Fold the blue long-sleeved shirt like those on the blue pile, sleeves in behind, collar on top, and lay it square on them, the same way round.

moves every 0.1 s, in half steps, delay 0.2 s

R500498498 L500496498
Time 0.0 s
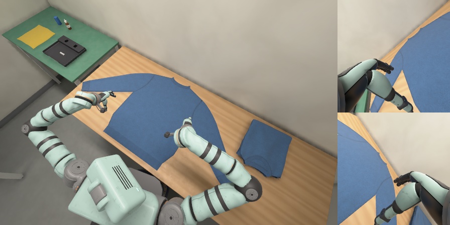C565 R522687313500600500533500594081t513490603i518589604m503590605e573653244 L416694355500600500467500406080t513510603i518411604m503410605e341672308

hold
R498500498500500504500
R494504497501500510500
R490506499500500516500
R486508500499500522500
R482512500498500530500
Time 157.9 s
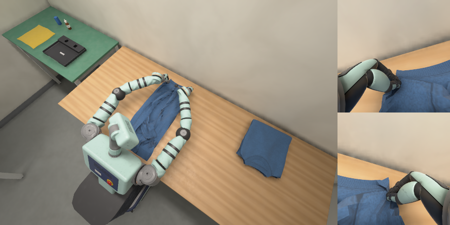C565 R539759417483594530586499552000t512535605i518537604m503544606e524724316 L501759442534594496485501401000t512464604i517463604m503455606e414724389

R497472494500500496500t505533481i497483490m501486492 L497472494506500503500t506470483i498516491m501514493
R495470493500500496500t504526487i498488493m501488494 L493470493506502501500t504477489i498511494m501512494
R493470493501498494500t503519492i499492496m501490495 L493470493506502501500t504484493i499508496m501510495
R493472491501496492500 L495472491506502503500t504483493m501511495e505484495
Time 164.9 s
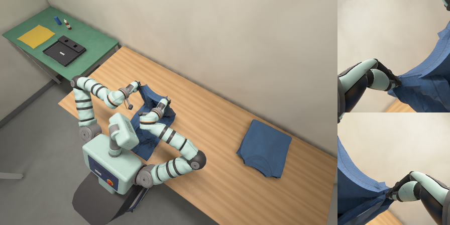C565 R499691353530584545547446570000t510540604i519537604m502546608e533683273 L459691379530584545453554430000t510460603i517464603m501454608e371682381

hold
Lm504514493
hold
hold
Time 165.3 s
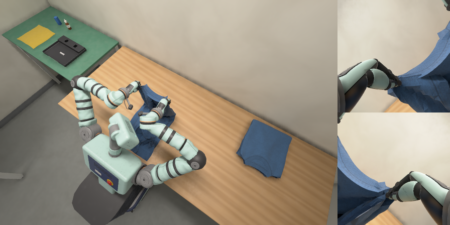C565 R499691353530584545547446570000t510540604i519537604m502546608e533683273 L459691379530584545453554430000t510460604i518464603m501453608e371682381

Li498509495
hold
hold
hold
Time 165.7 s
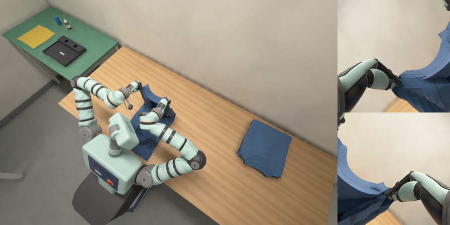C565 R499691353530584545547446570000t510540604i519537604m502546608e533683273 L459691379530584545453554430000t511460604i518464603m508452609e371682381

Li498508496
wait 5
R498496500
R500496502 L500496500 B499500500
R500498502 L502496502 B498500500
R500496502 L502496502 B497500500
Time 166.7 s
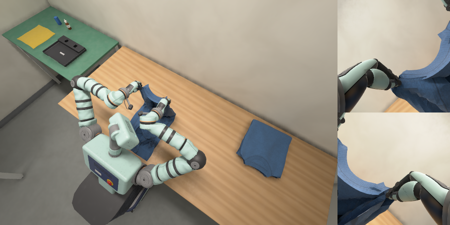C565 R499691353530584545547446570000t510540604i519537604m502546608e533683273 L459691379530584545453554430000t511460604i518464603m508452609e371682381

R502496504 L504496502 B496500500
R503496506 L503498506 B495500500
R505496507 L505498509 B494500500
R507496509 L505496509 B493500500
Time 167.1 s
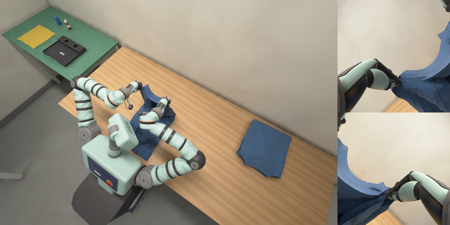C565 R499691353530584545547446570000t510540604i519537604m502546608e533683273 L459691379530584545453554430000t511460604i518464603m508452609e371682380

R507496511 L507496509 B492499500
R507496511 L507496511 B491499500
R508496513 L508496513 B491500500
R508496515 L510496515 B490500500
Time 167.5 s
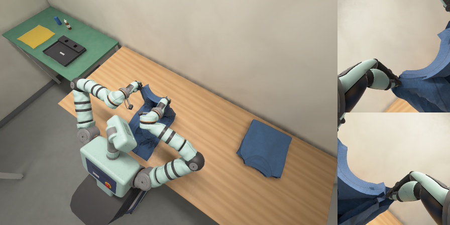C565 R499691353530584545547446570000t510540604i519537604m502546608e532684271 L459692380530584545453554430000t511460604i518464603m508452609e370684378

R510498517 L510498517 B489500500
R510498515 L510496517 B489500500
R510496517 L512496518 B488499500
R512496520 L512496520 B487499501
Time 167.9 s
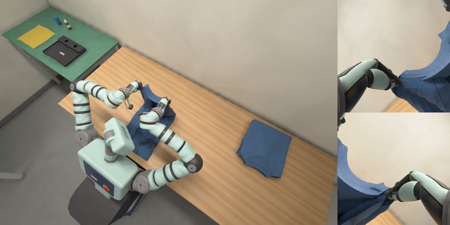C565 R499691353530584545547446570000t510540604i519537604m502546608e530686270 L459692380530584545453554430000t511460604i518464603m508452609e369685376

R514496520 L514496520 B486500501
R513496522 L511496522 B486500500
R513496524 L511496522 B486500500
R515496524 L515498524 B485500500
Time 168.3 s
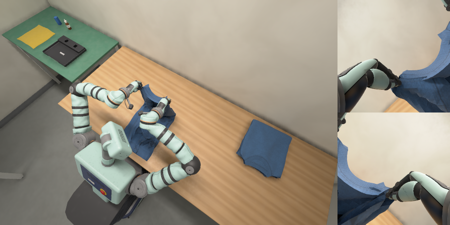C565 R499691353530584545547446570000t510540604i519537604m502546608e527688268 L459691380530584545453554430000t511460604i518464603m508452609e368687372

R515498524 L517498524 B484499500
R515496522 L515496524 B484499500
R515494522 L515496524 B484500500
R515498526 L515496526 B484500500
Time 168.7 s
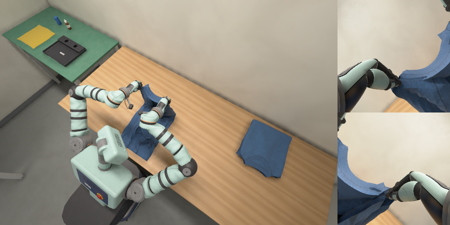C565 R499691354530584545547446570000t511540604i519537604m502546608e524690265 L459692380530584545453554430000t511460604i518464603m508451609e367689368

R515498528 L515496526 B483499500
R517496526 L517496526 B483499500
R517496524 L517496524 B483500500
R515496526 L517496526 B483500500
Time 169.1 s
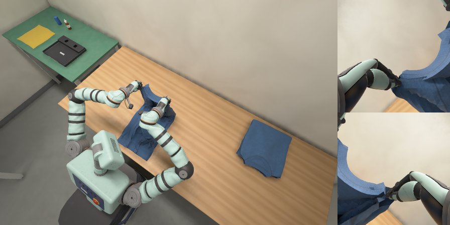C565 R499691354530584545547446570000t511540604i519537604m502546608e519692262 L459692380530584545453554430000t511460604i518464603m508451609e366691363

R515496528 L515496528 B483499501
R517496526 L515496526 B483499501
R519496525 L517498524 B483500500
R517496524 L517498524 B484500500
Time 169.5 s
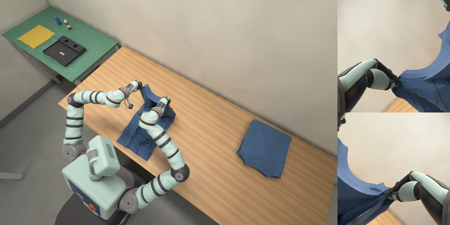C565 R499691354530584545547446570000t511540604i519537604m502546608e515694260 L459691380530584545454554430000t510460604i518464603m508451609e366693358

R515496526 L515496526 B484499500
R515498526 L517496526 B483499500
R515498524 L517496524 B484500500
R513496522 L513496522t504482492i498510495 B485500500
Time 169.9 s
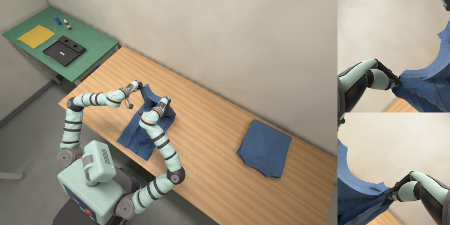C565 R499691354530584545547446570000t511540604i519537604m502546608e510695257 L459692380530584545453554430000t510460604i518464603m508451609e366695352

R515496526 L513498526t504484493i498509495 B485499500
R515496524 L515496524 B485499500
R514496520t504520491i497491495m503486493 L516494518i498508496 B485500500
R512496520t504518493i497492496 L512496520 B486500501
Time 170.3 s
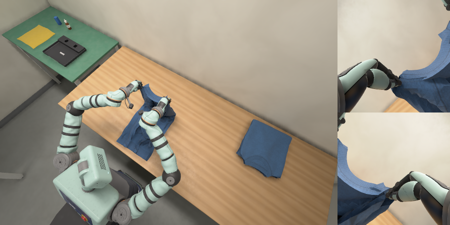C565 R499691354530584545547446570000t511540604i519537604m502546608e504697255 L459692381530584545453554430000t511460604i518464603m508451610e366696346

R512496520m501486493 L510496519 B487500501
R512498520i497490495 L512498520 B487499500
R512498518 L512498518 B488499500
R510496515t502518492 L510496513 B489500500
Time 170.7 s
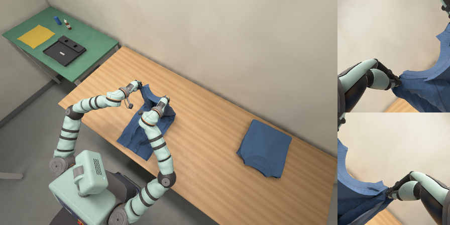C565 R499691354530584545546446570000t513540604i520538604m506547609e499698254 L459691381530584545454554430000t511460604i518464603m508451610e366697340

R508496515m499485492 L508496515 B490500500
R508496515i498489494 L508498517 B490500500
R508496513 L508496513 B491500500
R507496509i498490495 L507496511 B492500500
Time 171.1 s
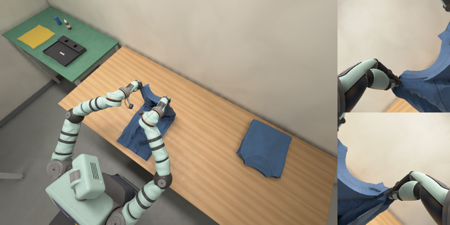C565 R499691354530584545546446570000t510541604i518537604m501546609e494698252 L459691381530584545454554430000t511460604i518464603m508451610e367698335

R505496509m504486493 L505496509 B493499500
R505498509 L505496507 B493499500
R505496505 L505496507 B494500500
R504494502 L502496504 B495500500
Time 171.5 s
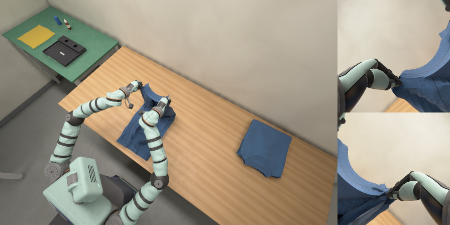C565 R499691354530584545546446570000t510541604i518537604m500546608e490699252 L459692381530584545454554430000t511460604i518464603m508451610e368699331

R500496504 L500496504 B496500500
R500498502 L502498502502500500500
R500498500 B499500500
R500498500
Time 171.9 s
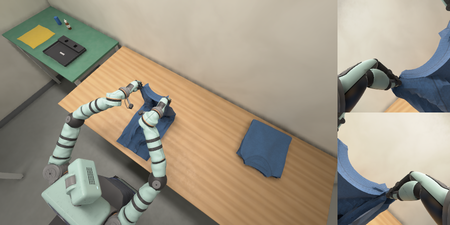C565 R499691354530584545546446570000t510541604i518537604m500545608e487699251 L459691381530584545454554430000t511460604i518464603m508451610e368699329

hold
hold
hold
L498496498
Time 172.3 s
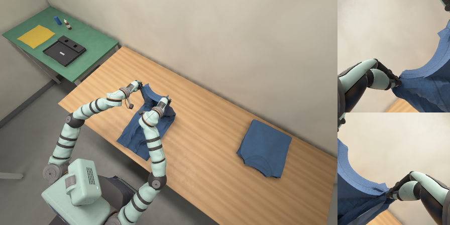C565 R499691354530584545546446570000t510541604i518537604m500545608e487699251 L459692381530584546454554430000t511460604i518464603m508451610e368699329

hold
hold
hold
hold
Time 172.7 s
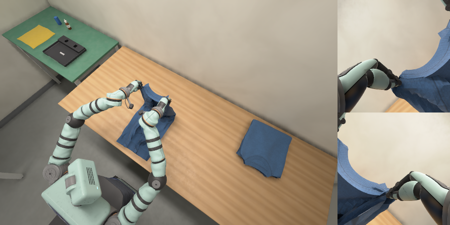C565 R499691354530584545546446570000t510541604i518537604m500545608e487699251 L459692381530584546454554430000t511460604i518464603m508451610e369699329

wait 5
L498498498
R498500498 L498500498
Re496500503 Le504500498
Re496494502 L498498498e502494496
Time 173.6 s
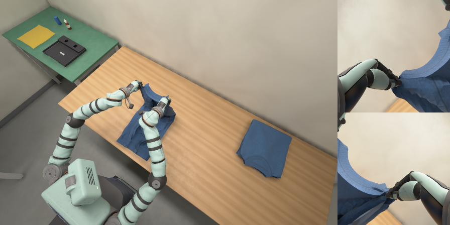C565 R499691354530584545546446570000t510541604i518537604m500545608e487699251 L459692381530584546454554430000t511460604i518464603m508451610e369699329

R498496496e496490500 Le500488496
R498500496e494488499 L497500496e501488494
Re492484497 Le501484494
Re490480497 Le499480492
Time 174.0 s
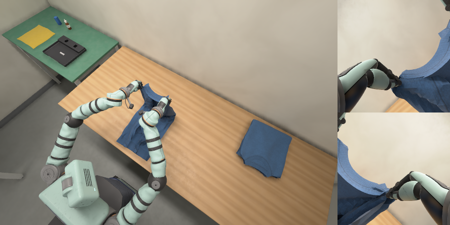C565 R499692355530584545546446570000t510541604i518537604m500545608e487697250 L459692381530584546454555430000t511460604i518464603m508451610e368697328

R498504498e490482497 Le503482490
Re488480497 Le503480488
Re486474496 Le502474484
Re484474496 Le504474484
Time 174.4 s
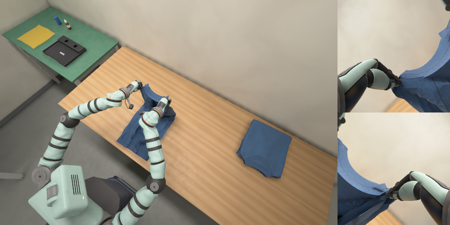C565 R499692355530584545546446570000t510541604i518537604m500545608e486692248 L459692381530584546454555430000t511460604i518464603m508451610e366692327

Re484474496 Le504474482
R498500496e482476498 Le506476483
Re480476500 Le508476481
R498498496e480476500 L498498498e508474481
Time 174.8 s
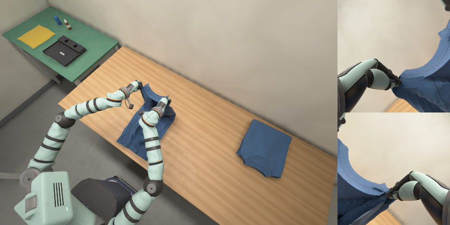C565 R499692355530584545546446570000t510541604i518537604m500545608e484685245 L459692381530584546454555430000t511460604i518464603m508451610e365685323

R497498496e480478502 Le508478481
Re480480502 L497496496e510480481
R498496496e479482504 Le510482483
R498494496e481484504 Le512486483
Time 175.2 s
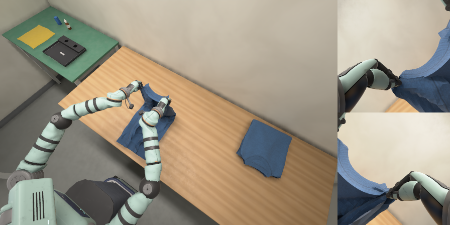C565 R499692355530584545546446570000t510541604i518537604m500545608e481679244 L459692381530584546454554430000t511460604i518464603m508451610e365679320

Re481488504 L498496496e512488485
Re483490504 Le512490487
Re485492504 L498492496e511492489
R497494496 Le511498491
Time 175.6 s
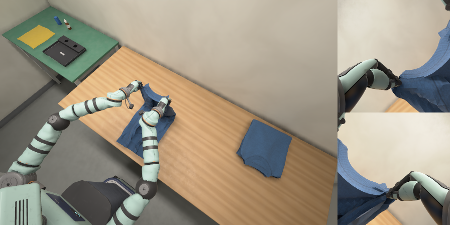C565 R499692355530584545546446570000t510541604i518537604m500545608e478675243 L459692381530584545454554430000t511460604i518464603m508451610e365674317

hold
L497494496
hold
hold
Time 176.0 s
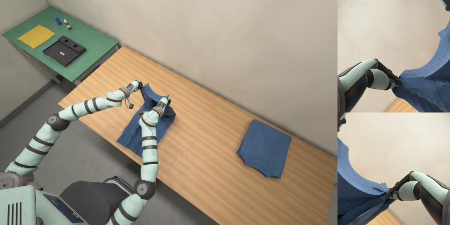C565 R499692355530584545546446570000t510541604i518537604m500545608e476673243 L459692381530584545454554430000t511460604i518464603m508451610e366673316

hold
hold
hold
R494496487 L492496487
R489496476502500498500 L487496478502500498500
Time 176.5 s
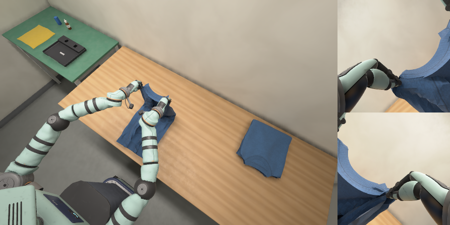C565 R499691355530584545546446570000t510541604i518537604m500545608e476673243 L459692381530584546454554430000t511460604i518464603m508451610e366673316

R482496466504500498500 L477496471
R479498457504500498500t505519492i497489494m504486493 L472498462504500498500
R476502451504500497500t505523489i497487493m504484492 L469502456504500497500t504480491i497511494m496517491e460500515
R474506448504500497500t506526486i497485491m504483491 L467504454504500497500t505477488i497513492m496518490
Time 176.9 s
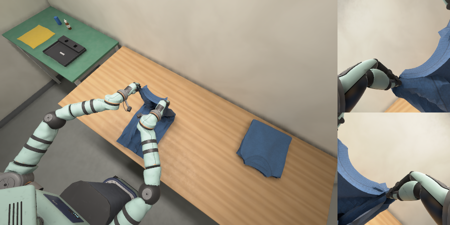C565 R497692350531583547546444569000t510541604i518537604m500545608e481673239 L456692376531583547454556431000t511460604i518464603m508451610e361673318

R472508448504500497500t505529483i496482489m502481489 L468506452504502497500t506473485i497515491m497520489
R472508448504500497500t506532480i496480487m502479488 L467508454504502497500t508470483i497515491m500521488
R474508448504500497500t508535477i496479486m503478487e522506472 L467508456504500497500t509468480i497515490m501522487
R474512450504502498500e517506474 L469510454504500497500t509467479i497517489m501523487
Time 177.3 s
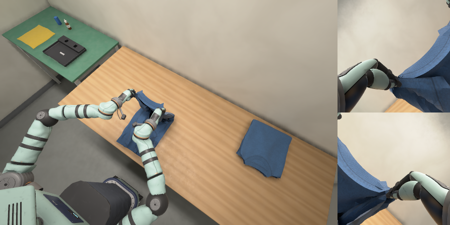C565 R492693340533580550544440567000t511542604i518536603m502546609e489674230 L450693368533580550455560433000t509459603i517467602m504451609e350673322

R474516452504502498500e515512478 L469514454504500498500i497517488
R474518452504500497500e515516478 L469516456504500497500
R473524454504500497500e515520480 L469522458504500497500m502523487
R473526456504500497500 L471526458504500497500
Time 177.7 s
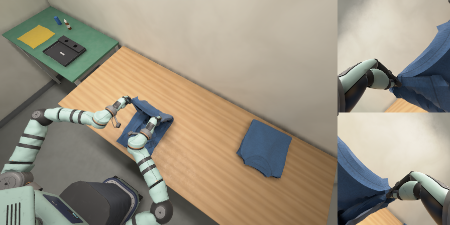C565 R486696330535577553543436564000t511543603i518536603m502546609e494676224 L444696358536577553457564436000t509457603i517468602m503452609e343676323

R475530457504500497500 L471530458504498497500
R475530457504500497500 L473530458506498497500e488520503
R477530457504500497500 L473530460506500499500
R477530459504500497500 L475530461504500498500
